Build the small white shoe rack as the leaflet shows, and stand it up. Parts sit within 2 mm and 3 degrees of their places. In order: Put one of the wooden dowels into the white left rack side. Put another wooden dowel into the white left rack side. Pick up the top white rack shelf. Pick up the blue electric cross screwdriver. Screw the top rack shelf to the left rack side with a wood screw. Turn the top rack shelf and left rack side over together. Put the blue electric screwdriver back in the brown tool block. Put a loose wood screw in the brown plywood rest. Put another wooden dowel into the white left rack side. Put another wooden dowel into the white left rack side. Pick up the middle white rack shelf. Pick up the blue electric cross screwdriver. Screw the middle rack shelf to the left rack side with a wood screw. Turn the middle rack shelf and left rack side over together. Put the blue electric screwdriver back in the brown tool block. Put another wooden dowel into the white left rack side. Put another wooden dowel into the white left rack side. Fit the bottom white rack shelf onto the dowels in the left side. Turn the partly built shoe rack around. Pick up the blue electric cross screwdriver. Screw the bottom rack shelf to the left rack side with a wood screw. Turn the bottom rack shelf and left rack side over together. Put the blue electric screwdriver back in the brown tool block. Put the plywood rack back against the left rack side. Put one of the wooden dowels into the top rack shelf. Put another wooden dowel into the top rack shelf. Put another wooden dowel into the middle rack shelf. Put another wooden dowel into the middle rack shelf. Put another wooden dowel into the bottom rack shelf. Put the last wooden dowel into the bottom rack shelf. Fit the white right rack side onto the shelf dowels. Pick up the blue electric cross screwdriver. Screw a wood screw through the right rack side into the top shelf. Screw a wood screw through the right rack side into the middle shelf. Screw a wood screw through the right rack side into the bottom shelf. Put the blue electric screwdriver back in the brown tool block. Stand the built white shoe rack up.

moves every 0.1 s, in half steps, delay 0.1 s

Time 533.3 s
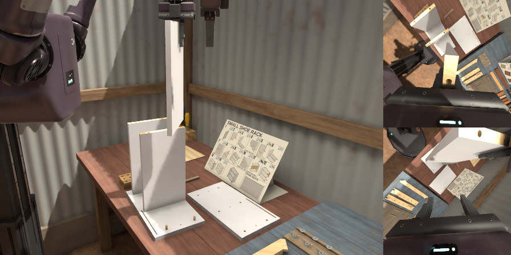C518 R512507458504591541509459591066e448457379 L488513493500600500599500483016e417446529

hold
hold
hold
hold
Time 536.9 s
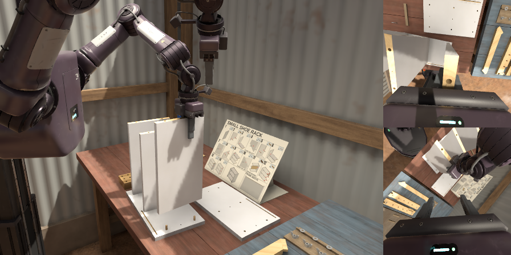C518 R512532458504591540509459591066e448482378 L497592489500600500555500417016e442491536

L500532498498512502500
L498526498
L496526499e520526499
L494524501e521530503
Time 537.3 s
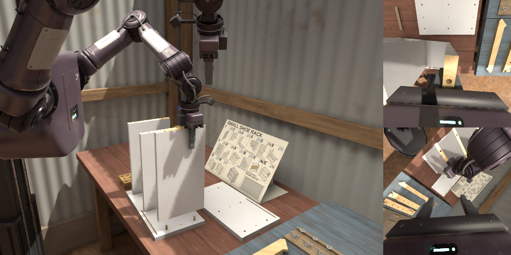C518 R512532458504591540509459591066e448482378 L497601489501600500549500413016e447498537

L496520501e516528502
L498510500
hold
L496492501
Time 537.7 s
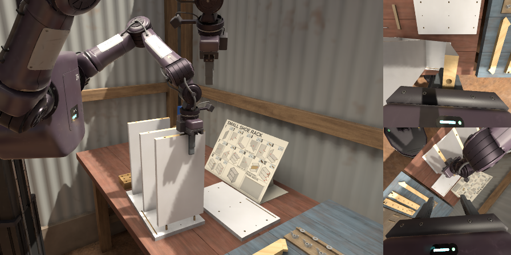C518 R512532458504591540509459591066e448482378 L498605489500600500549500413016e449501538

hold
L496494501500500502500
hold
hold
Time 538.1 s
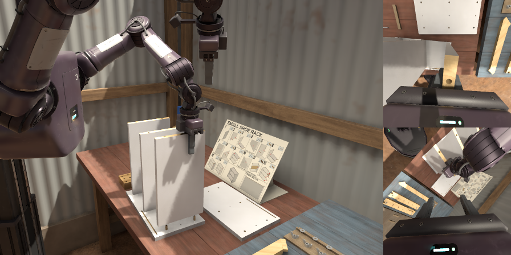C518 R512532458504591540509459591066e448482378 L497604489500600500549500413016e449501538

hold
L496494499
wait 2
L494498499
L494502497
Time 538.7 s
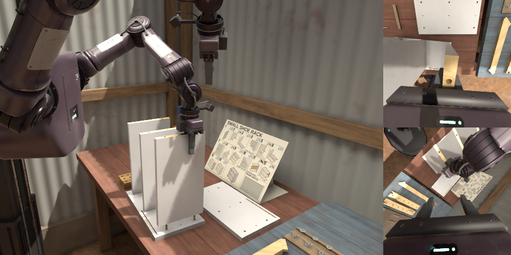C518 R512532458504591540509459591066e448482378 L497604489500600500549500413016e449501538

L494502497498502500500
hold
hold
hold
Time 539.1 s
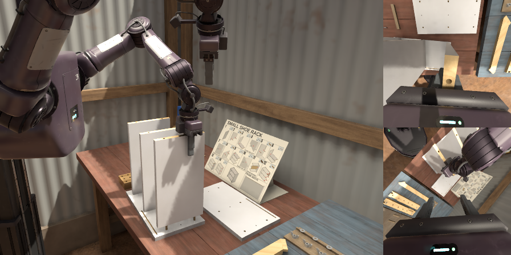C518 R512532458504591540509459591066e448482378 L497606489500600500548499412016e449502538

hold
L498496500
L498502500
L496506501
L496508501
L496508501
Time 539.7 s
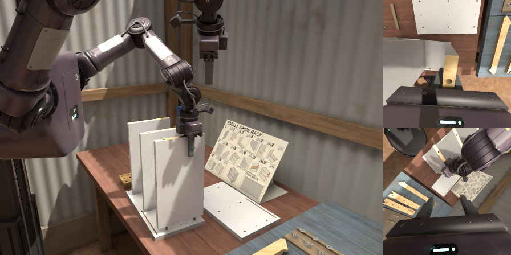C518 R512532458504591540509459591066e448482378 L497607489501600500548499412016e450502538

L496510501
hold
hold
hold
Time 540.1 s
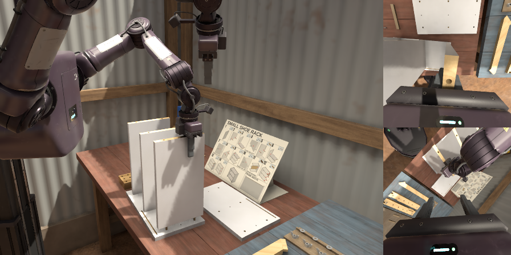C518 R511532457504591540509459591066e448482379 L497607488501600500548500412016e450503538

L496500501
L496490501
L496482501
L496476501
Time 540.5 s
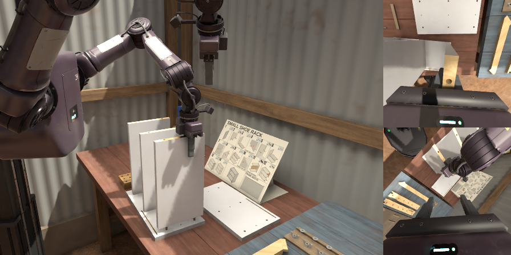C518 R512532458504591540509459591066e448482379 L497607489500600500548500412016e450503538

L494482499
hold
hold
hold
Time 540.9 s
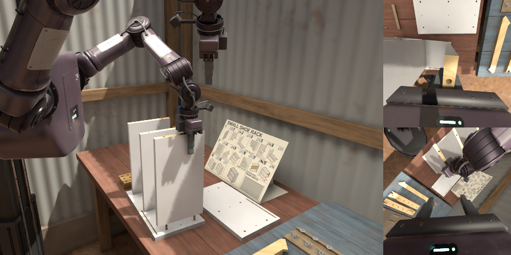C518 R511532458504591540509459591066e448482378 L497604489500600500548499412016e449501538

hold
hold
hold
hold
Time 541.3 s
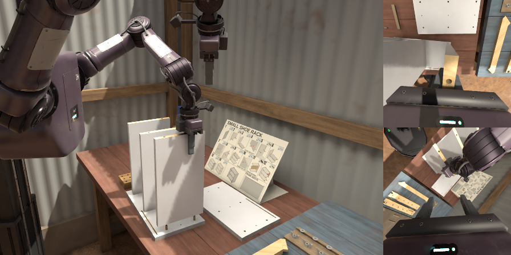C518 R512532458504591540509460591066e448482378 L497604489500600500548499412016e449501538

hold
hold
L498494500
L498496500
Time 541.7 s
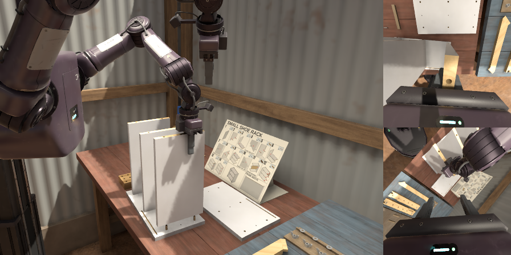C518 R512532458504591540509459591066e448482378 L497604489500600500548499412016e449501538

L498502500500498502500
L498506500
hold
L496496501500500500500
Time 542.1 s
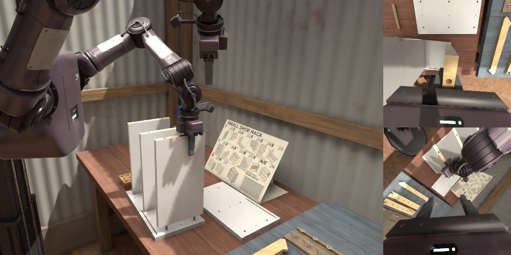C518 R512532458504591540509459591066e448482378 L497606489500600500549500413016e450502538

hold
hold
hold
hold
L496498499
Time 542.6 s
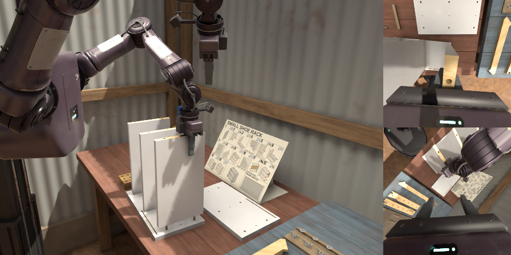C518 R512532458504591540509459591066e448482378 L497606489500600500549500413016e449502538

L496502499
L496506499
L496508501
L496506501
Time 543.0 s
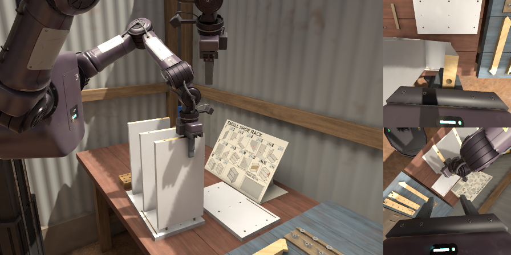C518 R512532458504591540509459591066e448482378 L497608489500600501549500413016e450503537

L496504501
hold
hold
L498504500
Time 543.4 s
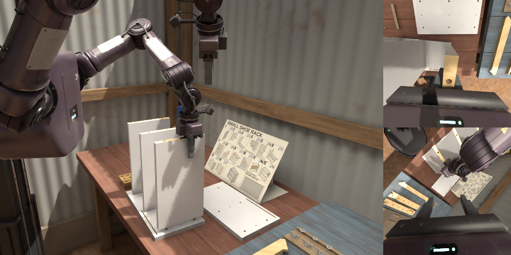C518 R512532458504591540509459591066e448482378 L497608489500600500549500413016e450503537

L507508505
L511514509
L490518497
L472522488
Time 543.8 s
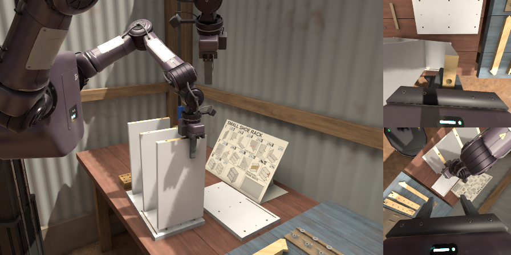C518 R511532457504591540509459591066e448482379 L498609489499600500549500413016e451504537

L492524499
L516526512
L496528501
L474526489
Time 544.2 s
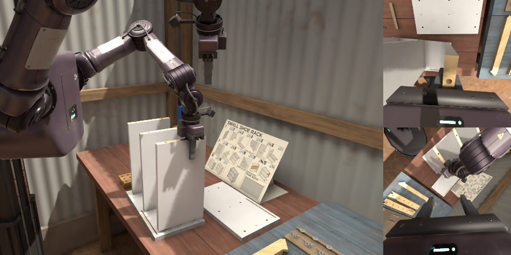C518 R511532458504591540509459591066e448482379 L498610489500600500549500413016e452505537

L492528499
L514528510
L496528501
L476528489
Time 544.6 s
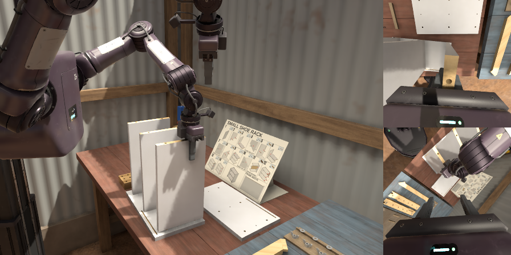C518 R511532458504591540509459591066e448482379 L498610489500600500549500413016e452506537

L492528499
L512530511
L496530501
L476528489
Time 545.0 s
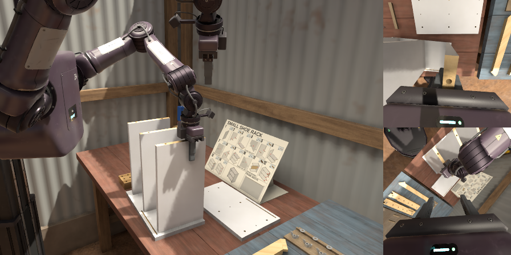C518 R511532458504591540509459591066e448482379 L498611489499600500549500413016e452506537

L492530499
L512530511
L496530501
L476528489
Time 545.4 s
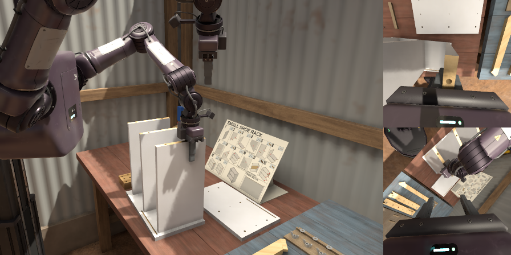C518 R511532457505591540509459591066e448482379 L498611489500600500549500413016e452507538

L492530499
L511530509
L496530501
L479530493
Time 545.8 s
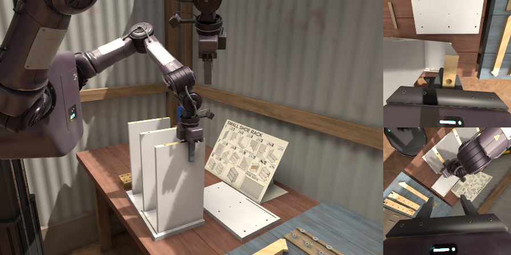C518 R511532457505591540509459591066e448482379 L498612489500600500549500413016e453507538

L492532499
L510532511
L497534505
L481532495
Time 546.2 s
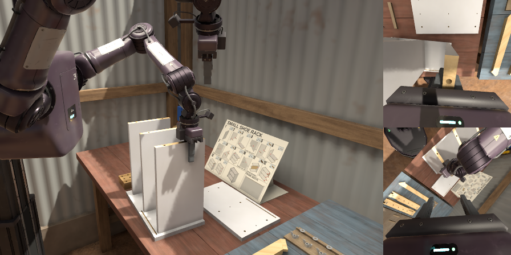C518 R510532457505591541509459591066e448482379 L498612488501600500549500413016e453508538

L492534501
L508534511
L495534505
L477534495
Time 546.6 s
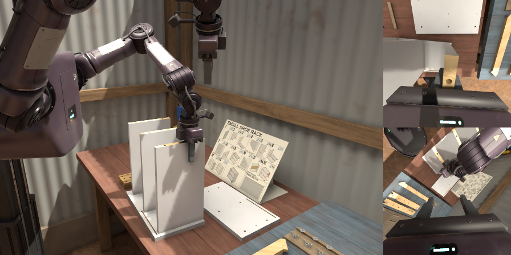C518 R510532457505591540509459591066e448482379 L498612488501600500549500413016e453508538

L481534497
L492536503
L497536506
hold
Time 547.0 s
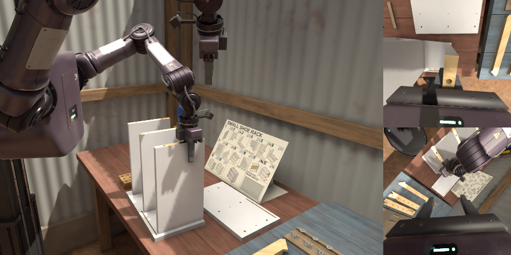C518 R511532457505591540509459591066e448482379 L497612488501600500548500412016e453508538

L497536506
hold
L495534507
L495528507
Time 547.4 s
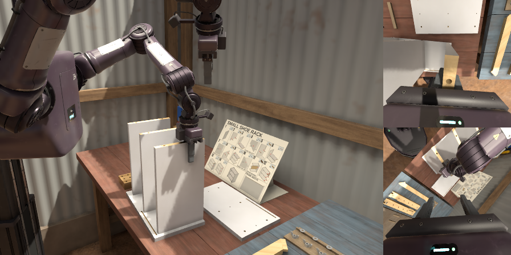C518 R511532457504591540509459591066e448482379 L497612488501600500548500412016e453508538

L495520507
L495512507
L497510506500498500524
hold
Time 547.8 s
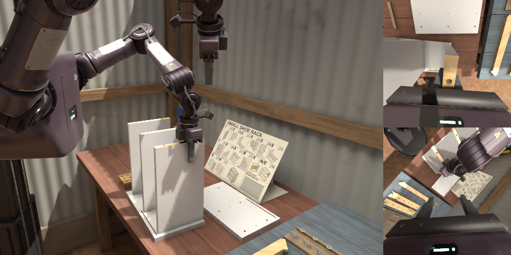C518 R512532457504591540509459591066e448482379 L497612488501600500548500412016e452508538

hold
hold
L497510506
hold
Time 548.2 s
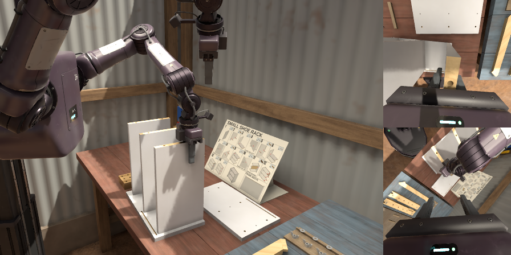C518 R512532457504591540509459591066e448482379 L497613488501600500549500413033e452508539

L496500501500500500500
L494498499
L496492499
L498464500
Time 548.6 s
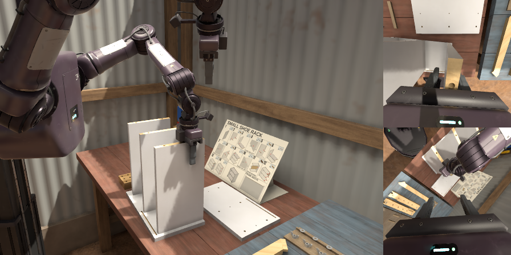C518 R512532458504591540509459591066e448482379 L497613489500600500549500413040e452508539

L498436500
L498420500e479460497
L494418503e477458497
L487420510e473462506
